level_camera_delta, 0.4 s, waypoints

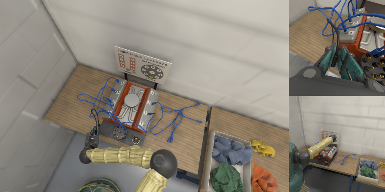R -287 1077 186, -4 65 76, 99 15 -8, 15. Base. Camera 1303, 6 91 40, 100 -6 0

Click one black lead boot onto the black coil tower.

R638473451556499497493 B500500500
